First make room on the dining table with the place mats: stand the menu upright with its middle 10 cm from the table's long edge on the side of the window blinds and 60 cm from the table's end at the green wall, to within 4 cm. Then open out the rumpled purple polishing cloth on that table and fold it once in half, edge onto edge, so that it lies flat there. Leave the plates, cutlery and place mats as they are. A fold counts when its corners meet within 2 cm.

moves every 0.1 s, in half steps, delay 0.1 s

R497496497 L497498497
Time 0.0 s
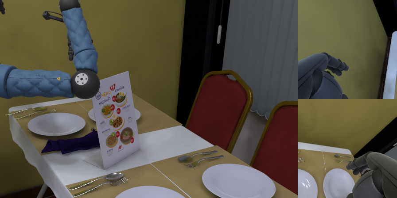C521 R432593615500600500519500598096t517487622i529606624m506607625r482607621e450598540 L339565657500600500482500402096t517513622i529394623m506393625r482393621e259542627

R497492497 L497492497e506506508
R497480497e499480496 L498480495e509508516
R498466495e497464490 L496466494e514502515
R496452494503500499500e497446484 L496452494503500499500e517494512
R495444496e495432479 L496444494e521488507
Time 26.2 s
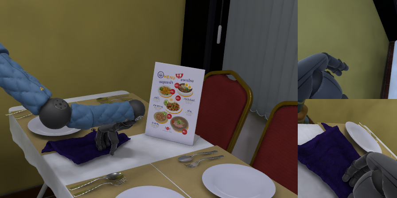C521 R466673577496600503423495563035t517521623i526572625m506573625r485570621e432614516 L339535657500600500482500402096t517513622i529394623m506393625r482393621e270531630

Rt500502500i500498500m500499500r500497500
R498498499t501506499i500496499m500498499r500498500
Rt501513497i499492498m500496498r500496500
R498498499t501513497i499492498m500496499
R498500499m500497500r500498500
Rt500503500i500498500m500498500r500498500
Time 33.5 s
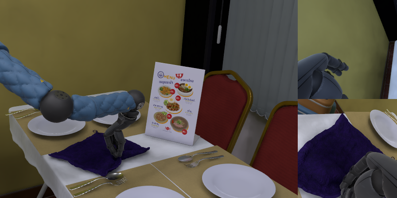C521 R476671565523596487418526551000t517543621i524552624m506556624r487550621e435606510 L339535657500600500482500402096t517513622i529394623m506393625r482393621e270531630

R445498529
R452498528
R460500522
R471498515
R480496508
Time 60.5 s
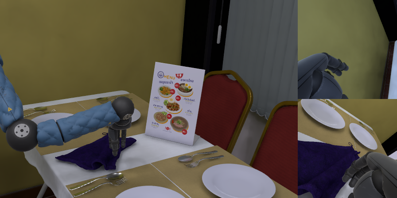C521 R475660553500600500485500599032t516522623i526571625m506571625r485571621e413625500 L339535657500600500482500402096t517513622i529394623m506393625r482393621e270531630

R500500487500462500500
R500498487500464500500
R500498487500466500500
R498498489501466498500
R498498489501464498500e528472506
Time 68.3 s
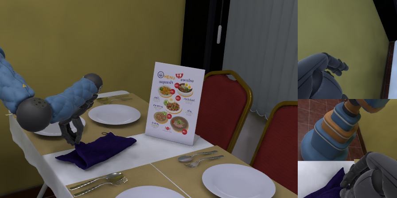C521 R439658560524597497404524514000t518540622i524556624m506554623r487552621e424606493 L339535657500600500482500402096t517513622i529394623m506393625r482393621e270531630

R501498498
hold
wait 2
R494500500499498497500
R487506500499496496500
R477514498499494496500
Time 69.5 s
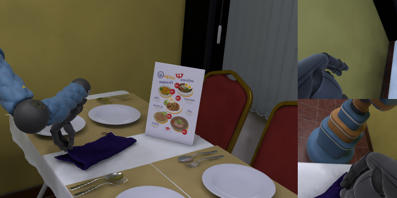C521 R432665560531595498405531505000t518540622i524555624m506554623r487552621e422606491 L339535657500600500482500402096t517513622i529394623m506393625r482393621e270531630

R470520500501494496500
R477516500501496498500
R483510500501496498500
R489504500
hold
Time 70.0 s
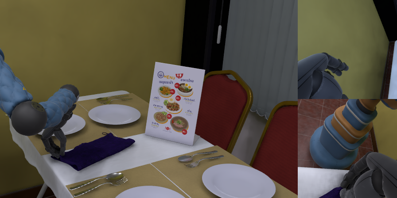C521 R425671561534594500406534501000t518540622i524555624m506554623r487552621e421608491 L339535657500600500482500402096t517513622i529394623m506393625r482393621e270531630

R496498499
hold
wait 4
R499498497499500502500t500504499i500497499m500501500r500503500
R501498498499500504500t500495501i501505501m500508501r499508500
R500496500501500504500t499486502i501512501m500513501r499512500
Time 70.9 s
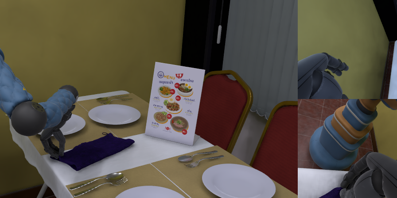C521 R424672561533594500406533500000t518540622i524555624m506555623r487554621e421608491 L339535657500600500482500402096t517513622i529394623m506393625r482393621e270531630

R498494499502500507500t499485502i501513501m500512501r499509499
R499494497501500509500r499509500
R501496498499500508500r499507500
R500496500499500508500
R498494499501500509500r500502500
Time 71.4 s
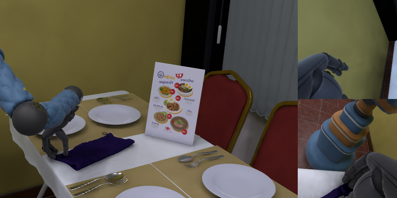C521 R425671561527596500404527500027t517525624i526569625m506569625r486568621e421608492 L339535657500600500482500402096t517513622i529394623m506393625r482393621e270531630

R499490497501500509500
R501482498500502511500
R503474499500504513500
R508466496499508515500
R517458493501514515500
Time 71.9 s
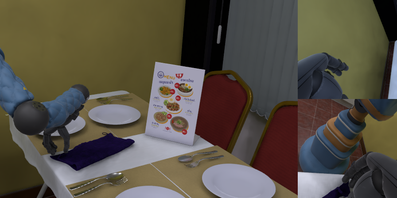C521 R425667561516599499401516503028t516525624i526569625m506569625r485569621e422608492 L339535657500600500482500402096t517513622i529394623m506393625r482393621e270531630

R529456489503520516500
R538458484502524513500
R538464484500524511500
R533470484501520509500
R525480490502514507500
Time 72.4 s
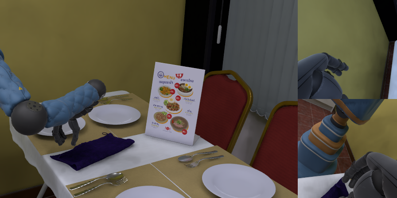C521 R433657558503600499403503522028t516525624i526569625m506569625r485569621e421607491 L339535657500600500482500402096t517513622i529394623m506393625r482393621e270531630

R515488493501510504500
R505492498
hold
R498496499
hold
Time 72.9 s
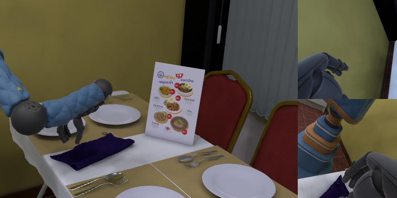C521 R436655557500600500404500528028t516525624i526569625m506569625r485569621e421607491 L339535657500600500482500402096t517513622i529394623m506393625r482393621e270531630

R496498499
R489508502501496503500
R479518505502494507500
R469528510502490511500
R461536514503486516500
R461540516505486517500
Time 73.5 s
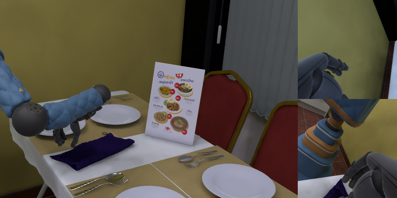C521 R431660558493600501403493522028t516525624i526569625m506569625r485569621e421609492 L339535657500600500482500402096t517513622i529394623m506393625r482393621e270531630

R463542515505488515500
R471536509503492510500
R480528503501496504500
R481516500
R478504501e497500497
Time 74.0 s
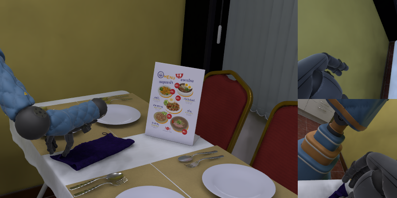C521 R424670561483599502402483514028t516525624i526569625m506569625r485569621e421613496 L339535657500600500482500402096t517513622i529394623m506393625r482393621e270531630

R476498502
R474498501
R472498501
R474498501
R481500500
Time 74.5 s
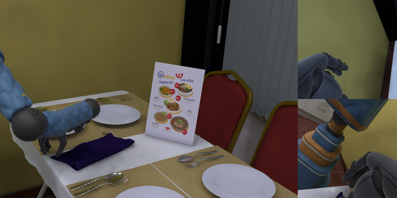C521 R417671562484599502402484514028t516525624i526569625m506569625r485569621e419614495 L339535657500600500482500402096t517513622i529394623m506393625r482393621e270531630

R487502500
R492500499
hold
R498494499
R498488499
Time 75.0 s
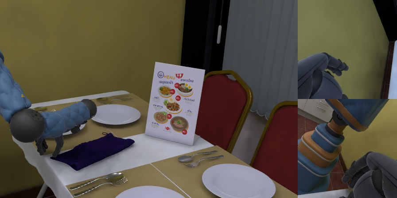C521 R415671562484599502402483514028t516525624i526569625m506569625r485569621e418615494 L339535657500600500482500402096t517513622i529394623m506393625r482393621e270531630

R501476498
R506466496501502498500
R520462492499504496500
R536462487499508491500
R550464484498510489500
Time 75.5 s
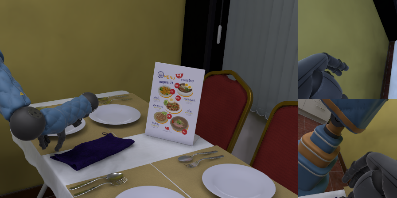C521 R418664561486599502402486516028t516525624i526569625m506569625r485569621e419612493 L339535657500600500482500402096t517513622i529394623m506393625r482393621e270531630

R555466481496510486500
R555468481496510486500
R550472484496510488500
R541476487497508490500
R529482491499506491500
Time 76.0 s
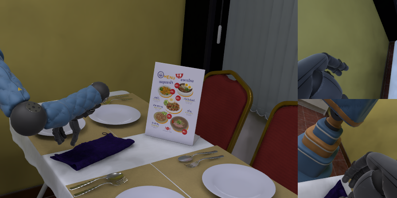C521 R433656557498600500403498526028t516525624i526569625m506569625r485569621e420608491 L339535657500600500482500402096t517513622i529394623m506393625r482393621e270531630

R515490495
hold
hold
hold
R491502501500498500500t500499500i500501500m500501500r500501500
R486506504500494500500
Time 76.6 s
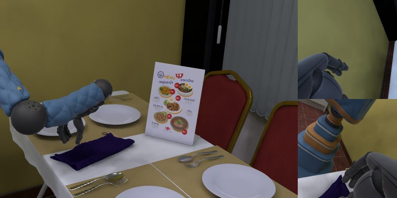C521 R437655556500600500404500528028t516525624i526569625m506569625r485569621e421607490 L339535657500600500482500402096t517513622i529394623m506393625r482393621e270531630

R476514507500488500500i500501500m500501500
R469522510500484500500
R462532512500480500500
R459538513500478500500
R464538513502482501500
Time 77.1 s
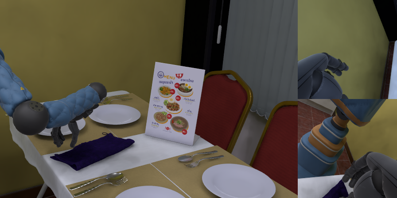C521 R430661559500600499401500516030t516524624i526570625m506570625r485570621e422608492 L339535657500600500482500402096t517513622i529394623m506393625r482393621e270531630

R473536510502486501500
R484530503500492500500e507502511
R492522499500496500500
R496514499
R498508499
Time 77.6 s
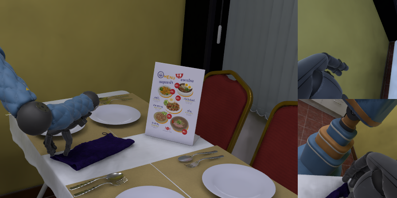C521 R424670561500600500400500504030t516524624i526570625m506570625r485570621e423609495 L339535657500600500482500402096t517513622i529394623m506393625r482393621e270531630

R498504499
hold
hold
hold
Rt500506500i500495500m500495500r500495500
hold
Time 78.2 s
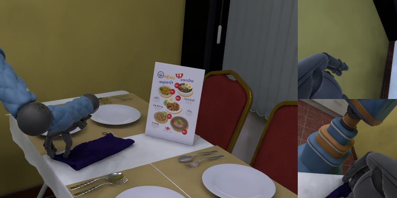C521 R424672561500600500400500504029t516524624i526570625m506570625r485570621e423610496 L339535657500600500482500402096t517513622i529394623m506393625r482393621e270531630

Ri500495500m500495500r500495500
Rt500505500i500495500m500495500r500495500
Rt500504500i500495500m500495500r500495500
Rt500505500i499495500m500495500r500495500
Rt500505500i499495500m500494500r500495500
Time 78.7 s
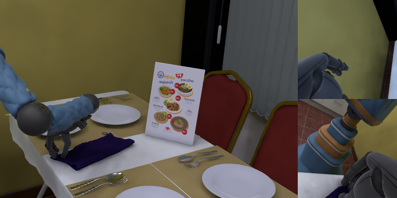C521 R424672561500600500400500504013t516532624i525561625m506561625r486562621e423610496 L339535657500600500482500402096t517513622i529394623m506393625r482393621e270531630

Rt500505500i499494500m500495500r500495500
Rt500505500i499494500m500494500r500495500
Rt500505500i499494500m500494500r500495500
Rt500505500i499494500m500494500r500495500
Rt500506500i499493499m500494500r500495500
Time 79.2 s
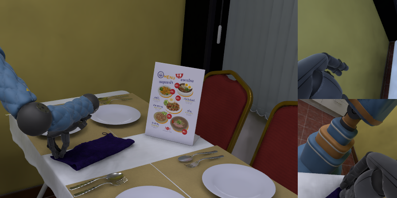C521 R424672561500600500400500504000t516539624i524554625m506553625r487554621e423610496 L339535657500600500482500402096t517513622i529394623m506393625r482393621e270531630

Rt500507499m500495499r500495500
Rt501507498m500496498r500496500
Rt502513496i499493498m500494497
R499494497t502518493i499489496m500493496
R499490497501502498500t502518493
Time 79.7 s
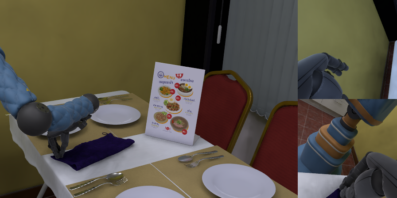C521 R424672561500600500400500504000t516542624i524550625m506549625r487548621e423610496 L339535657500600500482500402096t517513622i529394623m506393625r482393621e270531630

R498486499500504500500
R498480499500504500500
R500474500500506500500
R500472500500508500500
R500476500500506500500
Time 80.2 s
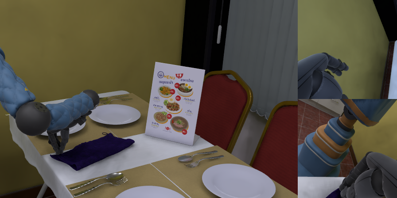C521 R425668561500600500400500509000t515542624i524550625m506549625r487548621e422609494 L339535657500600500482500402096t517513622i529394623m506393625r482393621e270531630

R501482498500504500500
hold
R498494499
Rt501500500i500501500m500502500r500504500
hold
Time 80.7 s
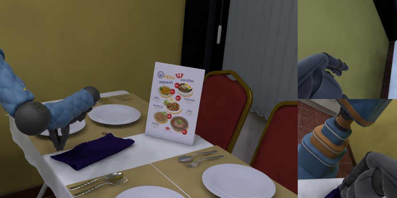C521 R425665561500600500401500511000t515542624i524550625m506549625r487548621e422609494 L339535657500600500482500402096t517513622i529394623m506393625r482393621e270531630

hold
Rt501502499r500501500
hold
hold
Rt501503499i500498499
hold
hold
Rt501504499i500497499
hold
Rm500499499
hold
hold
hold
Rt500503499i500498499
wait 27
Rt500502499
hold
hold
Rt500503499
Rt500502499i500499500m500501500r500502500
R499498497t500492500i501508501m500509501r499509501
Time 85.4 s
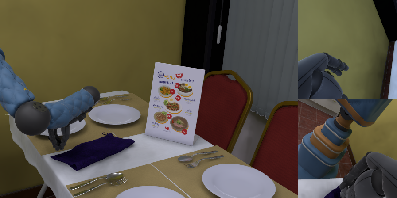C521 R425665561500600500401500511000t516542623i524553625m506551624r487552621e422609494 L339535657500600500482500402096t517513622i529394623m506393625r482393621e270531630

R501496496500502500500t500481500i502518501m500517501r498517501
R502496494t500478500i502520500m500520500r498520500
R504496495500504500500i501515499r499513499
R506496496501504498500m500508500r499507499
R506494494501504498500
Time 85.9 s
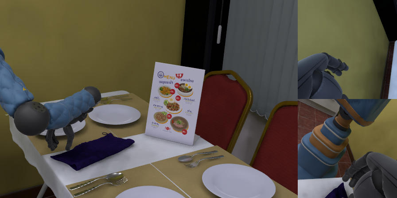C521 R426664561500600500401500513036t516520623i526573625m506572625r485573621e422609493 L339535657500600500482500402096t517513622i529394623m506393625r482393621e270531630

R505494493500504500500t501499500
R505496493500506500500t501500501i500499500
R505496493
R506496494500504500500t500501500
R506494496500504500500
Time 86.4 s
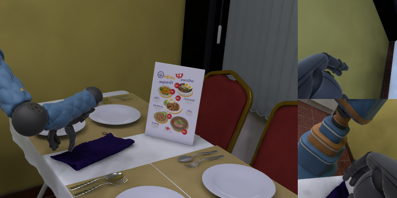C521 R428664559500600500401500517039t517519624i526574625m506574625r485574621e421609492 L339535657500600500482500402096t517513622i529394623m506393625r482393621e270531630

R504494495500504500500
R505496493500504500500
R504496495500504500500
R501496496
hold
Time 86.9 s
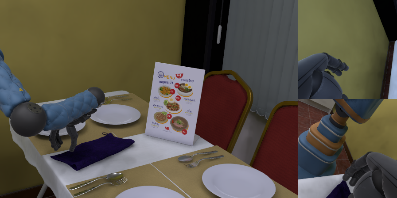C521 R430663558500600500402500521038t517520623i526574625m506574625r485574621e420609491 L339535657500600500482500402096t517513622i529394623m506393625r482393621e270531630

hold
hold
R496500501501504503500
R492504504502508505500
R487508506505514510500
R482512509505518515500
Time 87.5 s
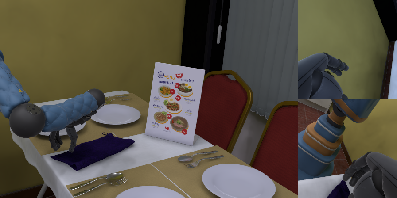C521 R429664559497600501403497525038t517520623i526574625m506574625r485574621e419609491 L339535657500600500482500402096t517513622i529394623m506393625r482393621e270531630

R481516510505520515500
R484518509504518512500
R488518504503512510500
R492518504502506505500
R493514502
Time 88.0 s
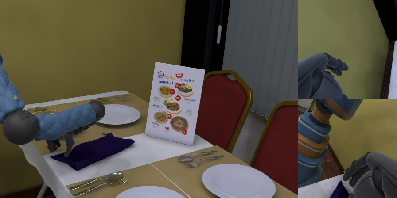C521 R425670561486599506409485539038t517520623i526574625m506574625r485574621e415615491 L339535657500600500482500402096t517513622i529394623m506393625r482393621e270531630

R494508500
R493502502
R492500506
R490498505
R490496503
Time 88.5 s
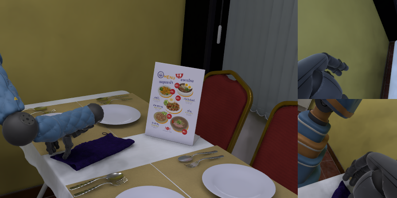C521 R424672563486599506409484539038t517520623i526574625m506574625r485574621e414616492 L339535657500600500482500402096t517513622i529394623m506393625r482393621e270531630

R493496502
hold
hold
hold
R496494499
R494492500
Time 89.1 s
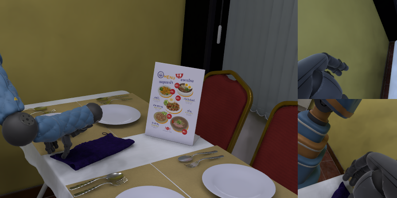C521 R423672563486599506409484539038t517520623i526574625m506574625r485574621e414616492 L339535657500600500482500402096t517513622i529394623m506393625r482393621e270531630

R492488499
R490486499
R485486499
R483488500
R480494503
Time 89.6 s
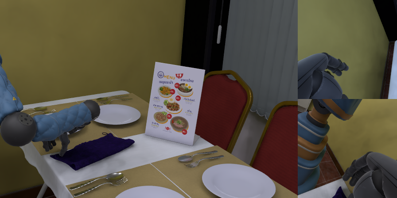C521 R420669563486599506409485539038t517520623i526574625m506574625r485574621e413616491 L339535657500600500482500402096t517513622i529394623m506393625r482393621e270531630

R477500505
R480502503
R484504503
R488508504
R490508503
